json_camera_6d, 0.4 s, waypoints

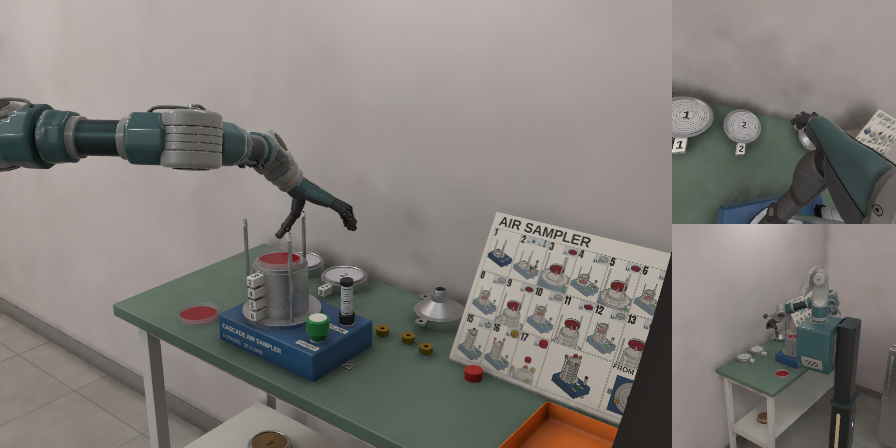R -46 19 1648, 1 94 35, 93 -14 35, 96, tips 15 -31 112, 21 124 112, 4 125 113, -13 126 109, -29 120 88. Base. Camera 772, -1 -94 -35
{"arm": {"position": [-0.046, 0.019, 1.648], "rotation": [-0.372, -0.325, 0.869, 0.928, -0.136, 0.346], "gripper": 0.096, "thumb": [0.015, -0.031, 0.112], "index": [0.021, 0.124, 0.112], "middle": [0.004, 0.125, 0.113], "ring": [-0.013, 0.126, 0.109], "little": [-0.029, 0.120, 0.088]}, "base": [0.000, 0.000, 0.000]}

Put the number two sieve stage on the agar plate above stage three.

{"arm": {"position": [0.008, 0.084, 1.785], "rotation": [-0.374, -0.325, 0.868, 0.927, -0.154, 0.342], "gripper": 0.096, "thumb": [0.015, -0.031, 0.111], "index": [0.021, 0.124, 0.112], "middle": [0.004, 0.125, 0.113], "ring": [-0.013, 0.126, 0.109], "little": [-0.029, 0.120, 0.089]}, "base": [0.000, 0.000, 0.000]}
